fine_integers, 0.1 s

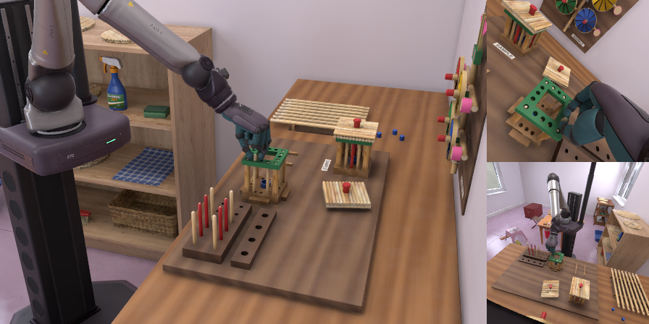R 519 235 142, 7 3 -100, 88 46 7, 2, tips 15 36 123, 15 61 125, 7 45 64, -10 42 58, -22 41 52. Base. Camera 1224 -633 684, -58 68 -45, 76 65 0
51861,23511,14173,16025,26510,921,228,1466,3563,12314,1545,6102,12513,669,4479,6446,-953,4188,5836,-2173,4090,5213,0,0,0

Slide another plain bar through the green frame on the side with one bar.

51824,23461,14381,16019,26507,902,912,1520,2963,12412,1516,6135,12507,664,4477,6432,-959,4202,5844,-2119,4010,5271,-17,12,0
